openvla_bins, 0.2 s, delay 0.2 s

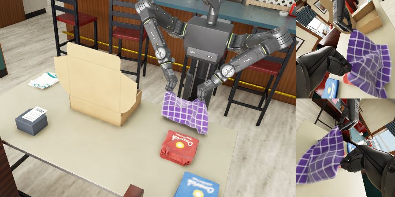R 123 -51 1434, -14 86 48, 59 46 -66, 0, tips 12 37 104, 19 44 106, 3 37 105, -10 38 102, -23 40 92. L 281 0 1389, -14 86 49, 97 3 22, 0, tips 13 -30 105, 17 -41 105, 2 -37 105, -11 -38 102, -23 -40 92. Base. Camera 1031, 9 -81 -58

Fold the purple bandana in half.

129 117 117 129 129 129 0 128 128 128 128 128 128 128 128 128 128 128 128 128 128 128 128 116 117 130 128 127 0 128 128 128 128 128 128 128 128 128 128 128 128 128 128 128 128 128 128
